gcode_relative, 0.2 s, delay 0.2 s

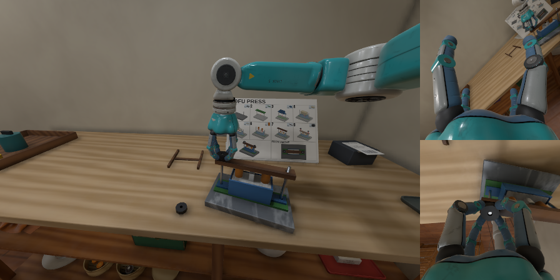R 447 -270 152, 1 -1 -100, -100 -5 -1, 28, tips 0 -21 123, 21 0 122, 0 20 123, -20 0 123. L 342 319 389, 59 -80 -7, -80 -59 5, 126, tips 0 73 123, 73 0 123, 0 -73 123, -73 0 123. Base. Head -31 24. Camera 154 -48 361, 78 -48 -41, -52 -85 0

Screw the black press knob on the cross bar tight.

T1 G91 G1 X0.3 Y0.1 Z-0.2 A0.2 B0.1 C-24.8 S13.4
T1 M100 (index) 1.8 0.0 1.9
T1 M100 (middle) 0.0 1.9 1.9
T1 M100 (ring) -2.0 0.0 1.0
